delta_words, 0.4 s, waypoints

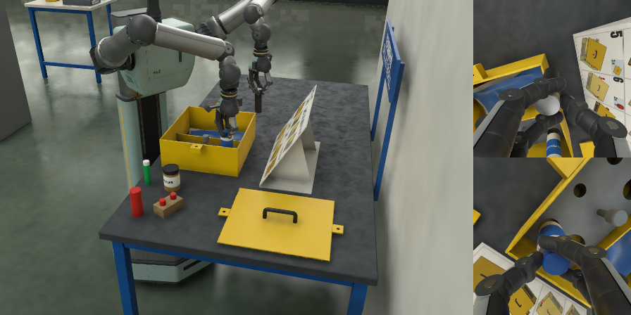R -30 748 1514, -5 100 5, -55 -7 83, 25, tips 0 -18 144, 23 -6 141, 0 25 147, -23 13 146. L 101 674 1764, 0 100 -1, 83 -1 -56, 24, tips 0 17 144, 23 6 142, 0 -25 147, -23 8 142. Base. Camera 912, 0 49 87, 100 -1 0

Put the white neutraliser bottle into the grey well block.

R right 1 down 10 tipaway 0 close 15t500519491i500500500m500480494r500490497 L right 0 close 15t500488495i500500500m500521492r500500500 B500500500
